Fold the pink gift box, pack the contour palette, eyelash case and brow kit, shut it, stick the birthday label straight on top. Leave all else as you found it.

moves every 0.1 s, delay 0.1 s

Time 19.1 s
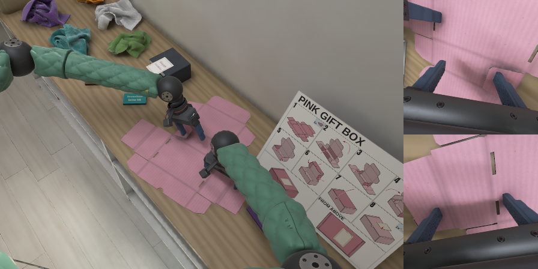C555 R516758383500600500418500557110e543646272 L491749421534591476426542552086e348676447

hold
L499500500
hold
hold
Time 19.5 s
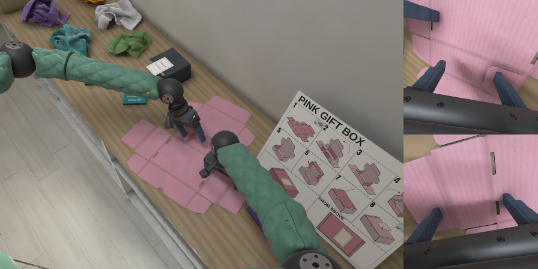C555 R516758383500600500418500557110e543646272 L491751421535591476426542552086e348677447

hold
R498509499 L495480503501500502500
R498510499 L489462507504500505500
R498511499 L478455515508500511500
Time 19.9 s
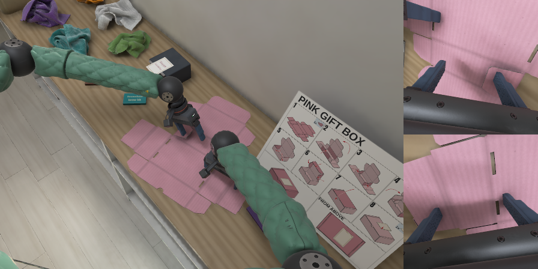C555 R516758383500600500418500557110e543646272 L490746422533592477425540553087e348676447

L468464517510497516463
L468471500507486512500
L472480477503474505500
R492511497 L471492461501467501500
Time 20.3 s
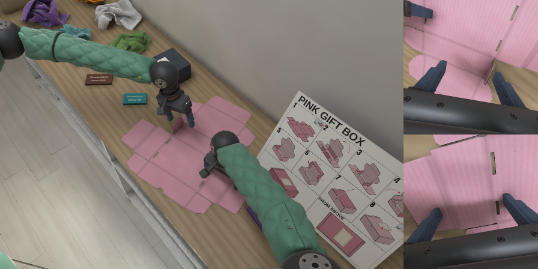C555 R516758383500600500418500557110e543646272 L479732424520598490414522545072e345661450

R486511494 L470499456500465500500e490499502
R481511491 L469504455500465499500
R480511489 L469504455500466499500
R480511489 L468505454499466499500
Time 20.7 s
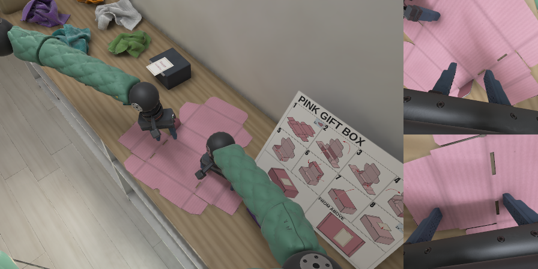C555 R512758381501600501418500557110e543646272 L467732406522597502403522498050e339659452

R481511489 L468505455499466499500
R481511489 L468505455500466500500
R481511489 L469505456500466500500
R480511489 L470510455500465499500e515524493
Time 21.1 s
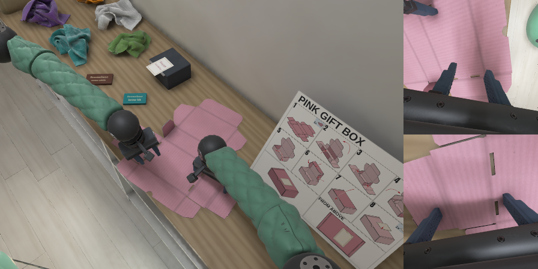C555 R506758379501600501418500557110e543646271 L454734387520597512415523453050e339665451

R482511490 L472518460500467499500e515529491
R487511492 L479530471500475500500e511532491
R492511495 L488537485500486500500e505530491
L493529494500493500500
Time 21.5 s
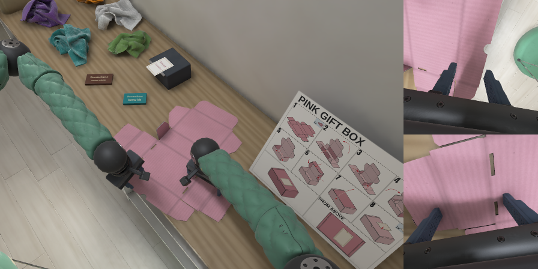C555 R501758376501600501418500557110e543646271 L444744373514597519441524423050e344676448

L497514497
L498504499500499500500
hold
L499499500
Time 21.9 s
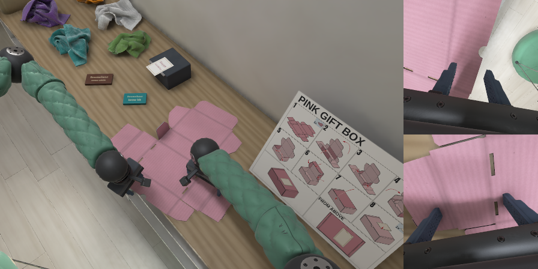C555 R501758376501600501418500557110e543646271 L443750372514597520444524421050e345682446

hold
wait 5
L499507502503500498500
L499516504506501495500
L498520504508501494500
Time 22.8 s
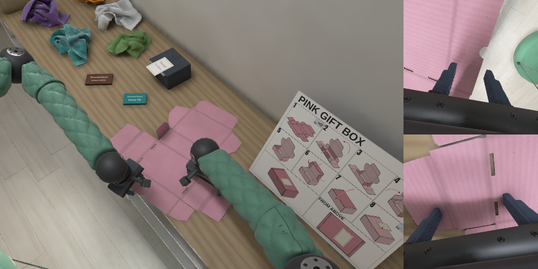C555 R501758376501600501418500557110e543646271 L443753373515596523445527421050e345682446

L498517505507501495500
L501510506505500497500
L503503507
L503494505500500499500
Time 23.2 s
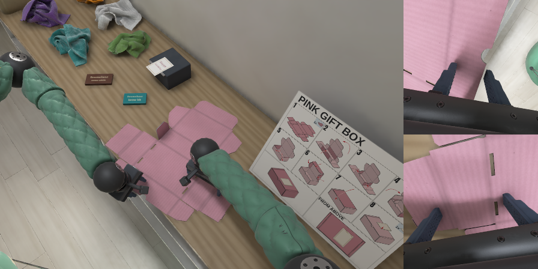C555 R501758376501600501418500557110e543646271 L444759375521593531446537425050e344686445

L501487504
L502481505
L504478507500500500500
L506477509499500501500
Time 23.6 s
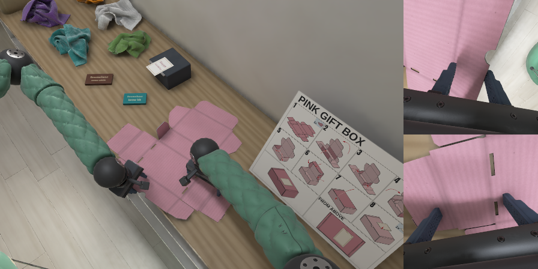C555 R501758376501600501418500558110e543646271 L444754376521593530446537425051e343684446

L509478512497500502500e501483505
L512480517496500503500
L515482521495499503500
L516486524495499503500
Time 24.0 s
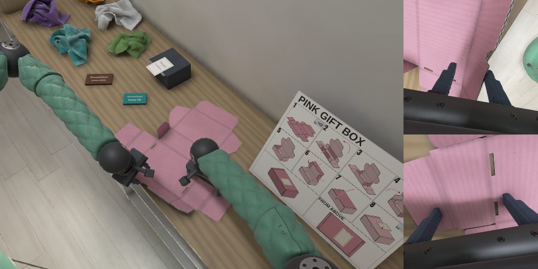C555 R501758376501600501418500558110e543646271 L448746381518595525444531423051e344677448

L518490527495499503500
L518496527498500500500
L517502526502500498500
L515508524504500497500
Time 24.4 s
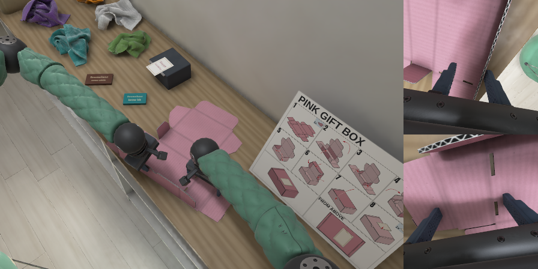C555 R501758376501600501418500558110e543646271 L456743392515597520444525421050e343674449

L513513521504500497500
L510517517
L508519514500500500500
L506523511499500501500e505508497
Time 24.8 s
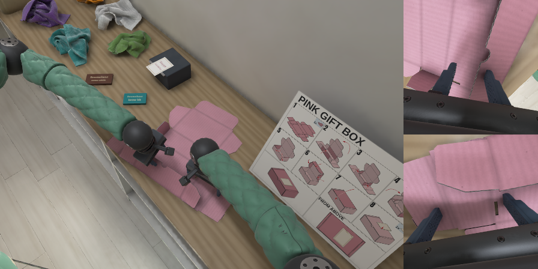C555 R501758376501600501418500558110e543646271 L461748399517596523444529422051e344675448

L505526510
L504524509501499500500
L502519507
hold
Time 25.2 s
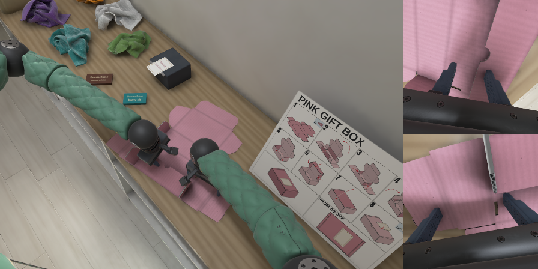C555 R501758376501600501419500558110e543647271 L463752401515597521443525422051e345676447

hold
hold
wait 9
L500511504
L498500501504500497500
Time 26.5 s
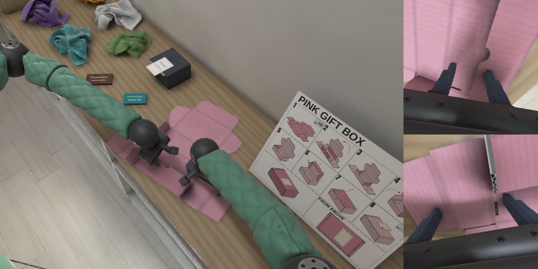C555 R501758376501600501419500558110e543647272 L463752401514597520443525421050e345676447

L495487498
L492479494
L490475490
L488478485500500500500
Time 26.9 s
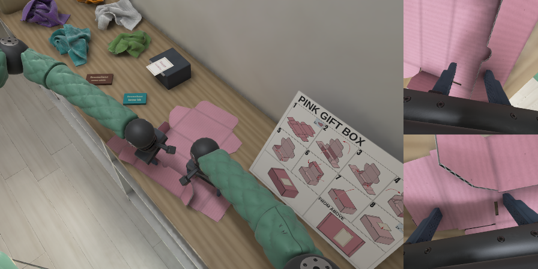C555 R501758376500600501419500558110e543646271 L461747399516596522444528422050e344674448

L487480483498500502500
L487480484497500502500
L485480484496500503509
L470486484494500504500
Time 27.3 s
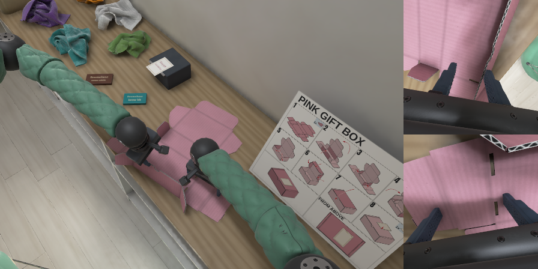C555 R501758376501600501419500558110e543646271 L456738393514597520443524421050e343671449

L455491484493500505500
L445494485492500506500e463498506
L446496484491500506500e464499504
L448503484491500507500e463504503
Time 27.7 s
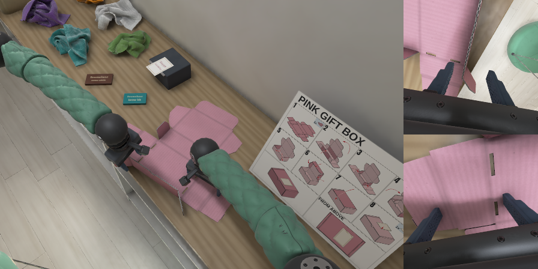C555 R501758376501600501418500558110e543646271 L438735386507599510442512420059e332670451

L453514486492500506500e468510499
L469531491495500504500e478517497
L485542498497500502500e488522495
L491530511
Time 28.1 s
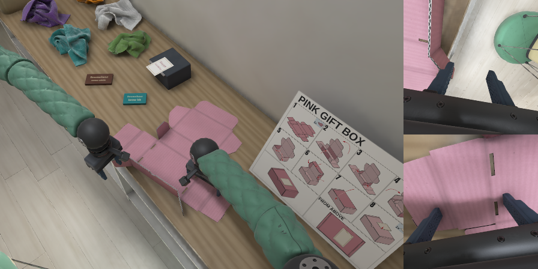C555 R501758376501600501418500558110e543646271 L422743381500600500441501419059e319673451

L490513524
L496500532
L504499533
L514499529
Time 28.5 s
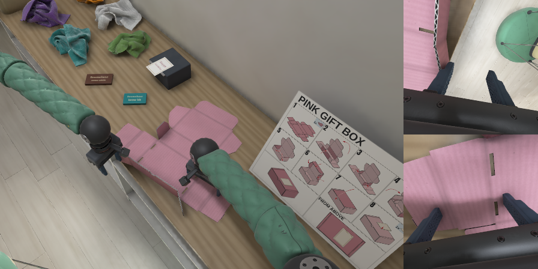C555 R501758376501600501418500558110e543646271 L420749392500600499441500419059e311675451

L519499523
L524499514
L528499507501500500485e528498501
L530499502e532500500
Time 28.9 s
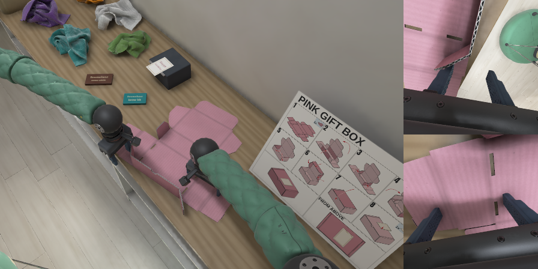C555 R501758376501600501418500558110e543646271 L428749400500600499441499419058e314674451

L530499499501500500483
L525499493
L519499487500500499491
L514499485
